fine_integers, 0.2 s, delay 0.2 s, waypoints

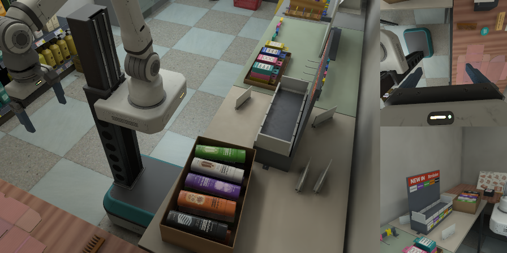R 24 -438 420, 0 0 -100, 0 -100 0, 110. Base. Camera 599 -822 937, -27 65 -71, 93 38 -1
2404,-43765,41969,-31416,-1,0,11000,0,0,0

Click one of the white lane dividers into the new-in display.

3330,-43389,41469,-31416,-1,0,7000,0,0,0
